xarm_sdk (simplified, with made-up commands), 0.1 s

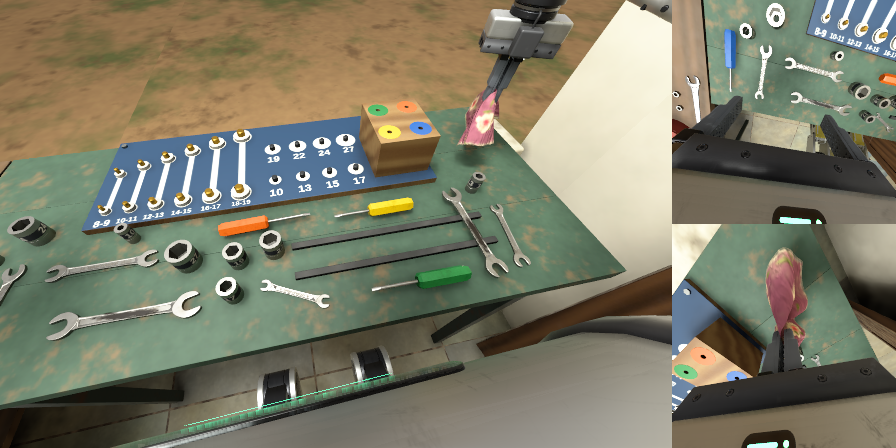R 519 -408 135, -3 1 -100, -45 -89 0, 3. L 328 407 216, 0 0 -100, 0 -100 0, 110. Base. Head -12 55. Camera 111 -15 388, 56 -12 -82, -21 -98 0
right.set_servo_cartesian([518.6, -408.5, 134.7, 179.8, 1.9, -26.7])
right.set_gripper_position(25)
left.set_servo_cartesian([327.9, 406.6, 215.6, 180.0, 0.0, 0.0])
left.set_gripper_position(850)
base.move(0.0, 0.0, 0.0)
head.move(-12.0, 55.1)

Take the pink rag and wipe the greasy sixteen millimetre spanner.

right.set_servo_cartesian([470.8, -380.0, 142.5, 178.8, 6.6, -19.4])
right.set_gripper_position(44)
left.set_servo_cartesian([327.8, 406.5, 215.7, 180.0, 0.0, 0.0])
